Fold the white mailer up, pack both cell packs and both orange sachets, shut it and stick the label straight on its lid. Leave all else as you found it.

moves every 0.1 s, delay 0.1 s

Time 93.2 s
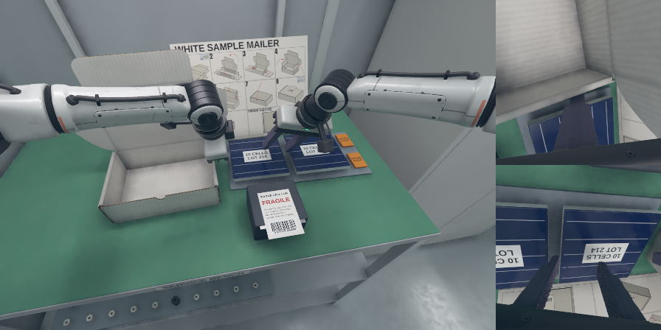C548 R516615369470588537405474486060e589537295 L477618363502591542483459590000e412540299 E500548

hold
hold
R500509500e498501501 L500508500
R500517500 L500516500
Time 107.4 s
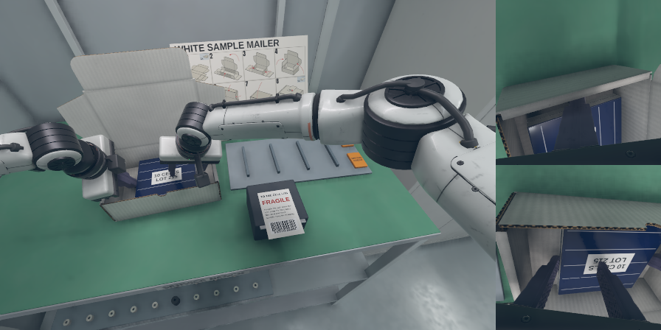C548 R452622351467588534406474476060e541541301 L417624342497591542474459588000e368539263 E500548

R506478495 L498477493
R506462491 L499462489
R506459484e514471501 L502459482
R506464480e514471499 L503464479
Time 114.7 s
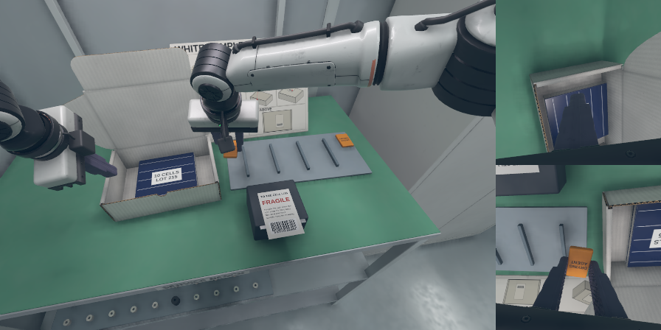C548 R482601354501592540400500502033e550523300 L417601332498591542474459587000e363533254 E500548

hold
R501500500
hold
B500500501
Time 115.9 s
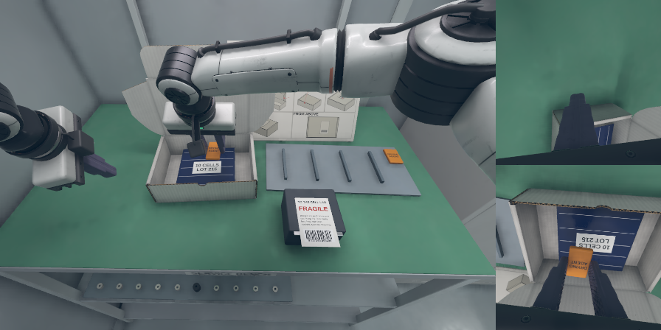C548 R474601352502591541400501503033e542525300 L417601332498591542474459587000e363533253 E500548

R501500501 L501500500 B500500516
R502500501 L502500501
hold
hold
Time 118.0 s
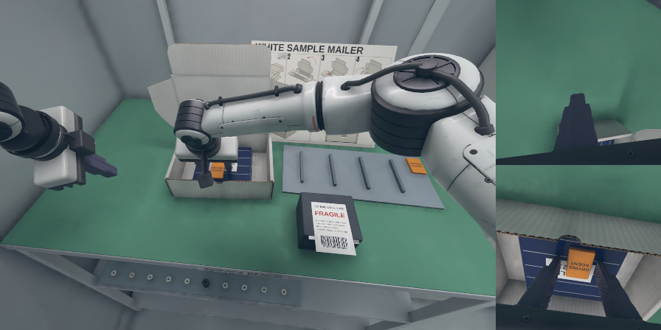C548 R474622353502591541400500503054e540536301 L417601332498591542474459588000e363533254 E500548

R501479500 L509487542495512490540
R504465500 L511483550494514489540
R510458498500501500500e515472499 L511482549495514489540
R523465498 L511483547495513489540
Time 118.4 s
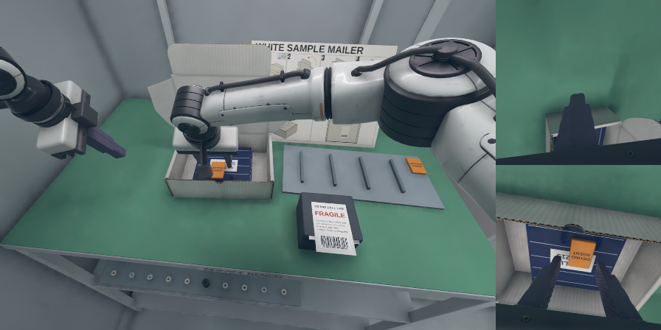C548 R475613353502591541400500503054e543531301 L420596347514593534483468593000e368532262 E500548

R534477498 L510484545495512489540
R536489499499501500500 L509488539497510491536
R531496499 L506491531498508493500
R527499499 L503492527498507494500e532498527
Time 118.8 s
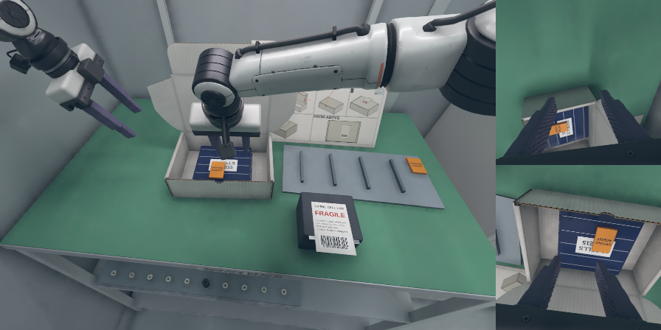C548 R488601352502591541400500504054e556522300 L425589366534591522496478597076e380532279 E500548

R528500499500501499500 L503493524498506495500
R537501499e530495495 L503496515499503497500
R547500499e540493491 L501499505
R551499498500501500500e544495488
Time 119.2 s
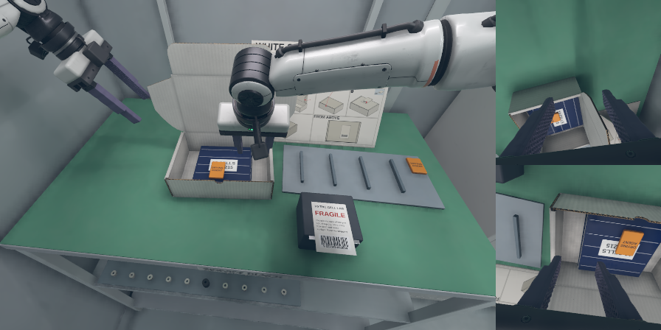C548 R502601351503591541400500505054e568521299 L427586375543589515504481598076e394532290 E500548

R550500498e542498486
R551501499499501500500e542500483
R551502501499501500500e538502482
R551504502e536502480
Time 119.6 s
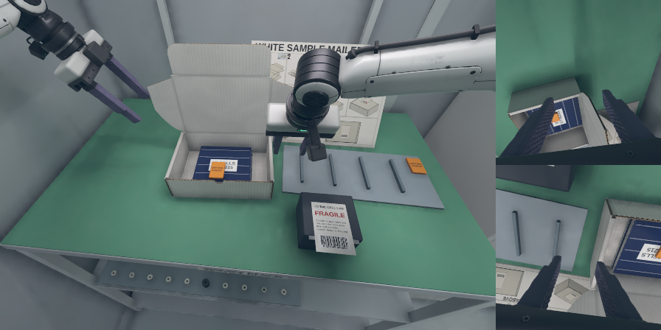C548 R527601351502591541400500507054e593520290 L426586376543589516503481598076e394532290 E500548

R550504504500501499500
R550505506
R549506506500501500500
R550506506500502500500
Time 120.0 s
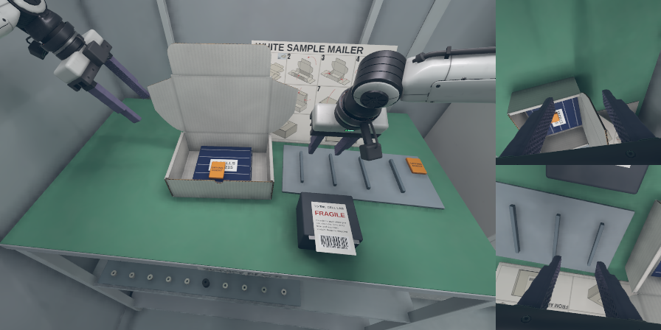C548 R550603353503591541400500508054e607523281 L426586376543589516503481598076e394532290 E500548

R550506507e522505479
R550506507
R550505507500501500500
R550506506
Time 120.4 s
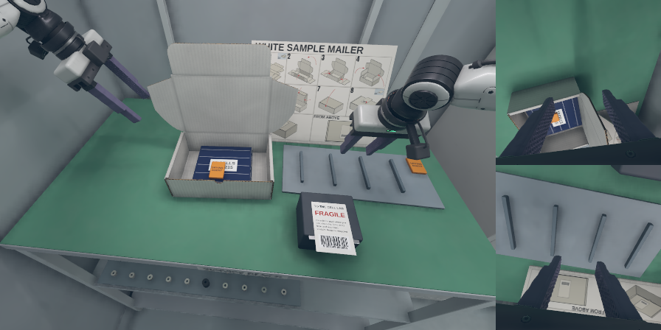C548 R572606356504591541400500509054e617526271 L426586376543589516503481598076e394532290 E500548

R550506506500501499500
R550508506e510504486
R550509507500501500500
R549510507500502500500
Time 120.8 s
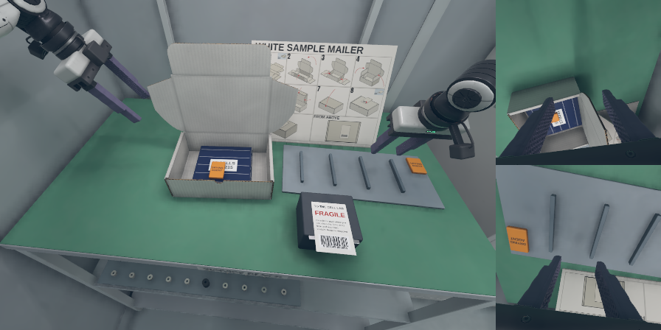C548 R594609358504591541401500510054e622529264 L426586376543589516503481598076e394532290 E500548

R548514506
R548515506
R544515506501501500500
R527509504
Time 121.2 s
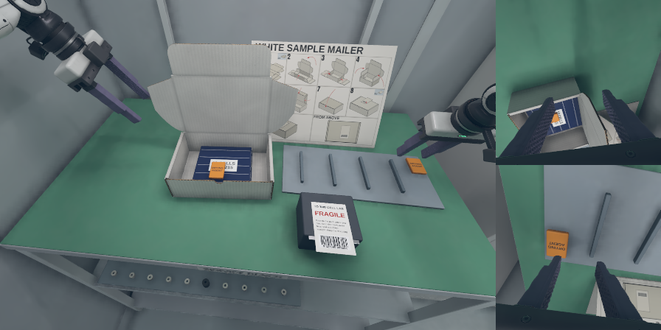C548 R613614361505592540401500512054e623533263 L426586376543589516503481598076e394532290 E500548

R509502501
hold
hold
hold
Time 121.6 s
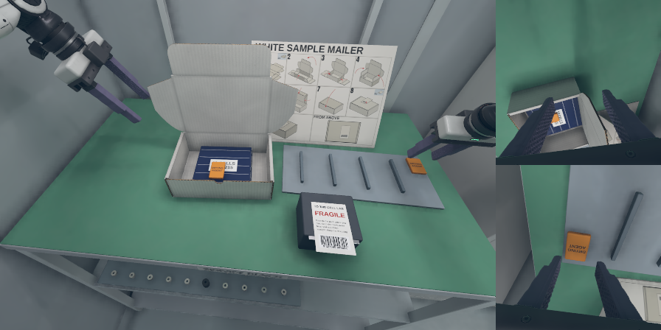C548 R620617362505591541401500512054e624535262 L426586376543589516503481598076e394532290 E500548

hold
hold
L501501500
hold
hold
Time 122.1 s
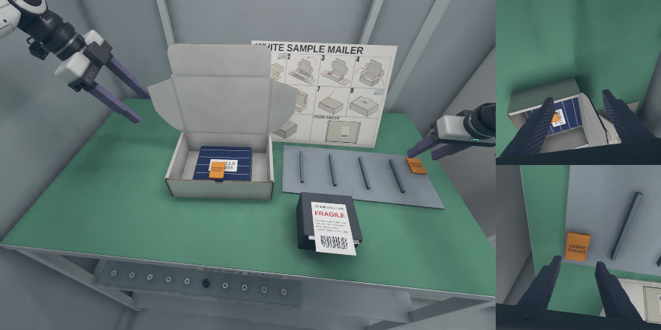C548 R620617362505591541401500512054e624534262 L427587376543589516503481598076e394532290 E500548

hold
R501510500
R502520500e497504506
R502524500e496504508
R501520500
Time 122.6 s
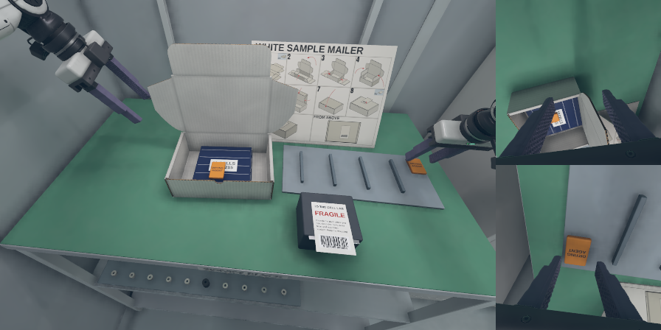C548 R620621362505591541401500512054e623535263 L427587376543589516503481598076e394532290 E500548

R500512499
R500503500
hold
R500500500500500499474
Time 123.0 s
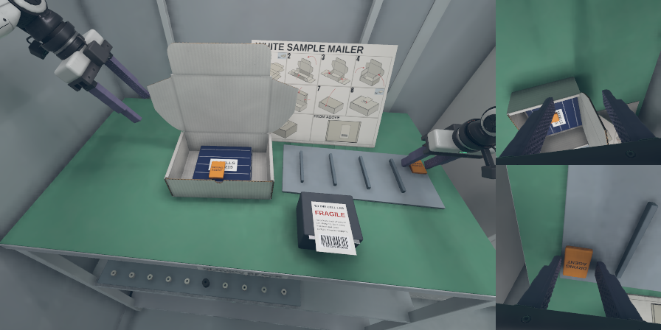C548 R620626362505591541401500512054e622536265 L427586376543589516503481598076e394532290 E500548

hold
hold
hold
hold
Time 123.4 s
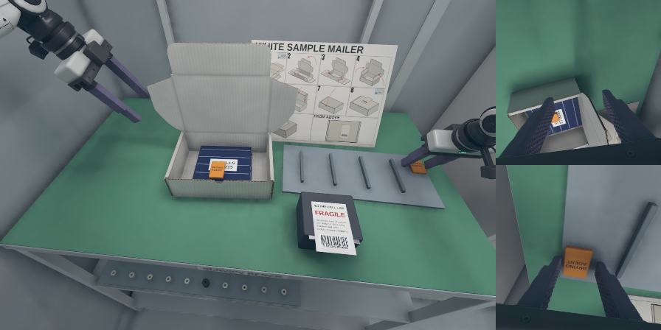C548 R620626362506591541401501512054e622536265 L427586376543589516503481598076e394532290 E500548

hold
hold
hold
R500493500
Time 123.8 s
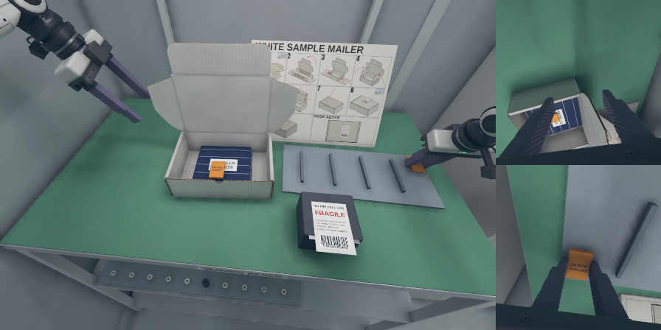C548 R620626362506591541401501512034e622536265 L427586376543589516503481598076e394532290 E500548

R499484500500500500490
R497468500
R491458499
R475465496499499501500
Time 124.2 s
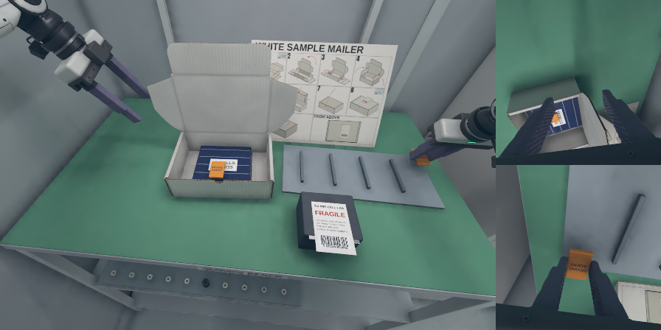C548 R619616362506591541401501512034e623534263 L427586376543589516503481598076e394532290 E500548

R460478495
R451488494500499500500e496490506
R448493494500499500500e494488508
R448495493
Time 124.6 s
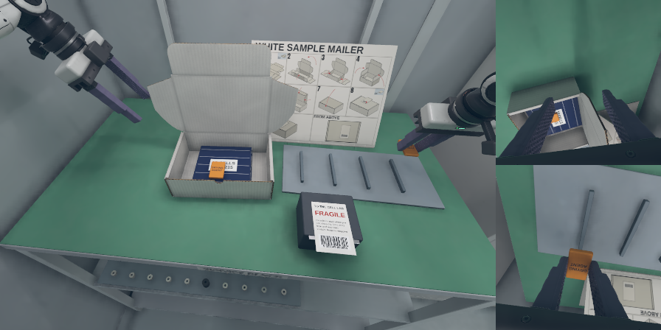C548 R599607359505591541401501511034e622528263 L427586376543589516503481598076e394532290 E500548

R449495493499499500500
R449495494499498500500
R448495494
R448496493500499501500e483492520
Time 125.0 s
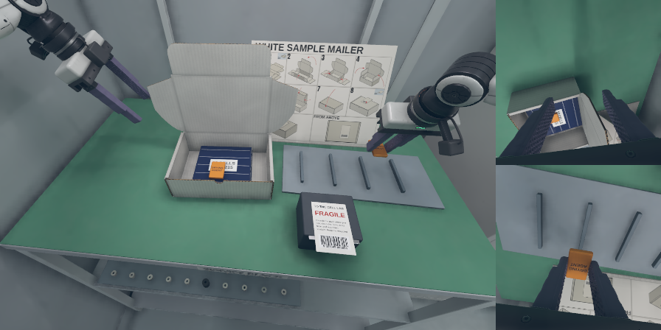C548 R579605357505591541400501510034e619526268 L427587376543589516503481598076e394532290 E500548

R448497493e480489521
R448496493500499500500
R449496493500498500500
R449497494
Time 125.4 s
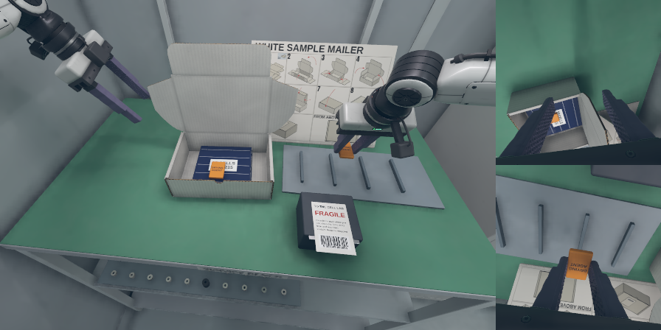C548 R553603353504591541400501508034e607522280 L427586376543589516503481598076e394532290 E500548

R449497494e469493523
R448497495500499501500e466492522
R448497496500498501500
R448498498
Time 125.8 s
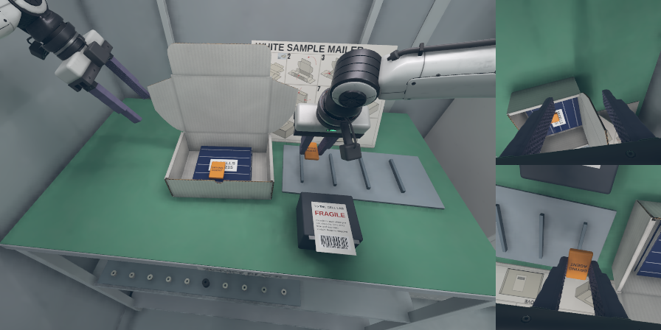C548 R533601351503591541400500507034e596520288 L427586376543589516503481598076e394532290 E500548

R448499501500499500500
R448500502500499500500e455500517
R448501501e454500514
R450506502500498500500e456505511
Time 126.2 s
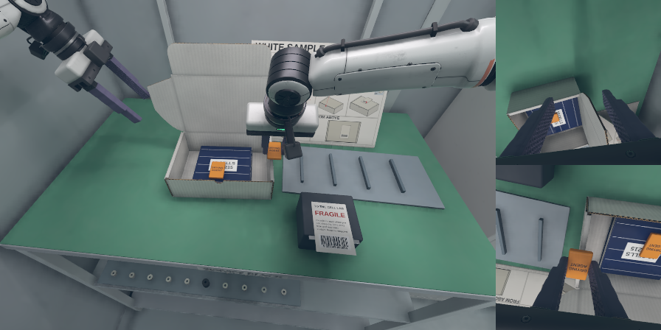C548 R507602351503591541400501506034e572520298 L427587376543589516503481598076e394532290 E500548

R454515502 L500500500
R467530502501499501500
R482541502501499501500
R494537502
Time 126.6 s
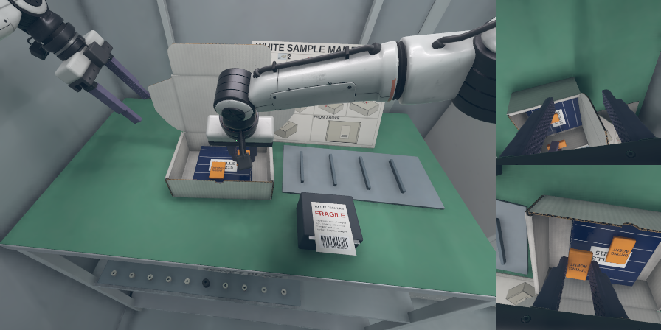C548 R492614352502591540400501504034e558529302 L427587376543589516503481598076e394532290 E500548

R499526501e496511501
R500515500e499505500
R500507500500500500520
R501503500500500500500
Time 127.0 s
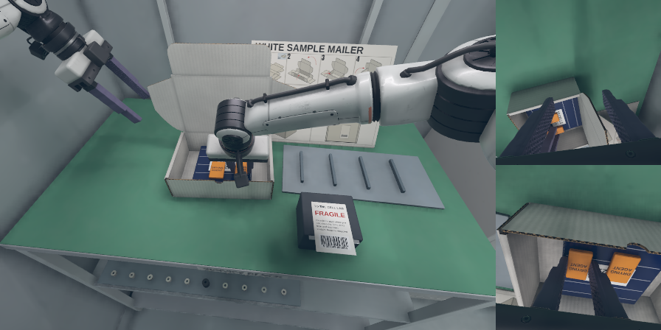C548 R491621352502591541400500503034e556532302 L426586376543589516503481598076e394532290 E500548

hold
hold
hold
R500501500
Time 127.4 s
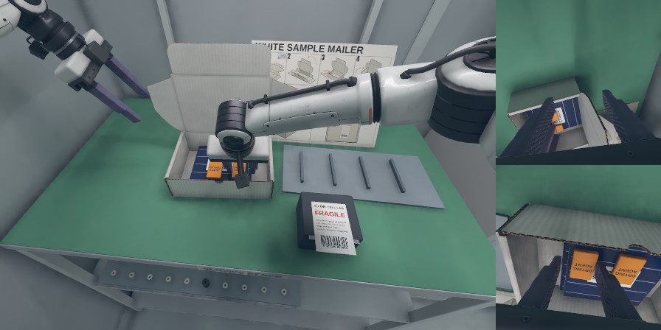C548 R491621352502591541400500503054e556532302 L427586376543589516503481598076e394532290 E500548

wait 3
R500490500
R500478500
R500464499
R502456498500498499500e508474496
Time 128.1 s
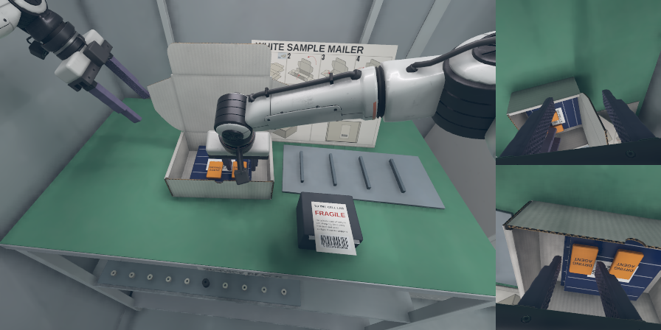C548 R491617352502591541400500503054e557530302 L427586376543589516503481598076e394532290 E500548

R509456499500486497500e519472494
R519461500499474495522
R531471503499469494500
R540481505499467493500
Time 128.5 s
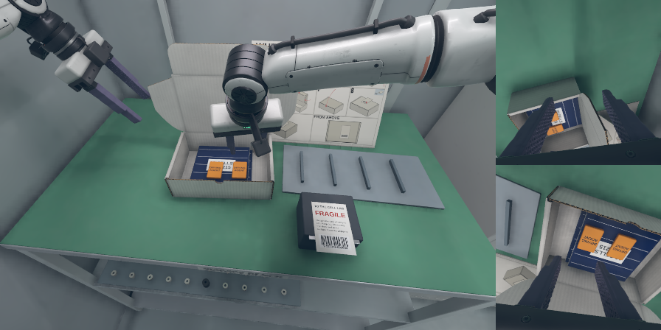C548 R497596352495591540403505477054e572518298 L427586376543589516503481598076e394532290 E500548

R543485506499466492500
R543486506499466492500e541499484
R544487506499466493500e537500483
R544487507499467493500
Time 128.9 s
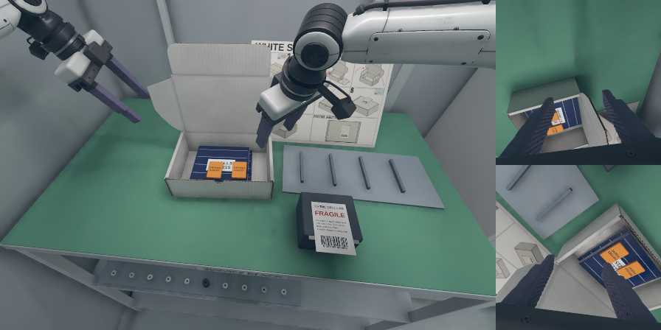C548 R514590354487593535424514437076e587518293 L427586376543589516503481598076e394532290 E500548

R540486514500467493500
R533486523500466492500
R519487533499467492500
R505489537499469493500
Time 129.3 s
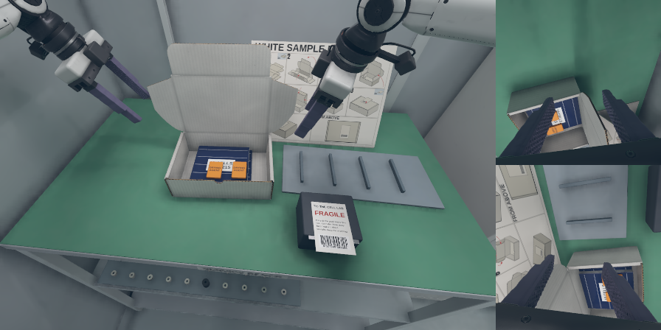C548 R532583362480595525473519406076e593521291 L426586376543589516503481598076e394532290 E500548

R499494525500480495500
R499498509
R500499501502499499500
hold
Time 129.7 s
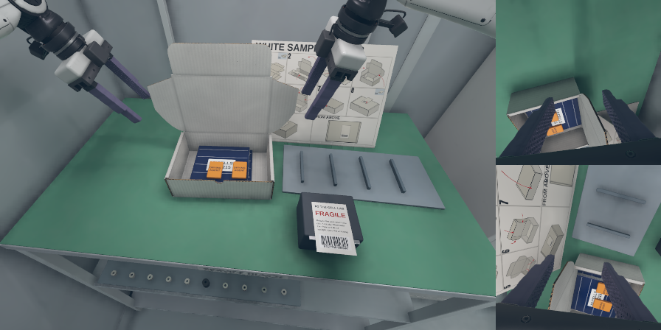C548 R533581371480596519497519402076e586522294 L426586376543589516503481598076e394532290 E500548

hold
R479503502e486497505 L515503500
R463504503500500500460e473497510 L529506500500500500460
R472502503500500500460 L521505500500501500460
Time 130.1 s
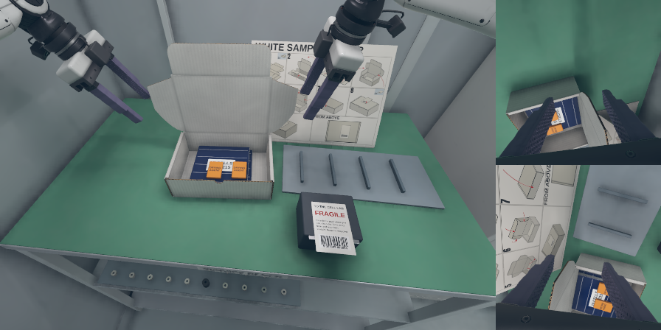C548 R527582371480596520497519402076e580521296 L431587376543589516503481598076e394532290 E500548

R491501501500500500460 L506501500500500500460
R500500500 L501499500500500500460
L501499500500500500460
R500500500500500500460 L500500500500500500468
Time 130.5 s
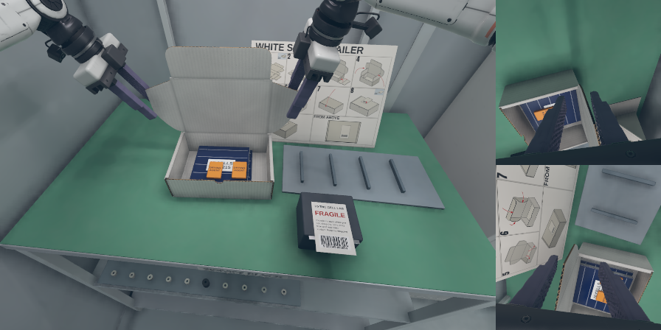C548 R522582372480596520497519402054e578521297 L434588376543589516503481598032e395532291 E500548

R500500500500500500464
hold
R501500500500502500500 L500500499501499499500
R500500496500510502500 L500501496500491498500
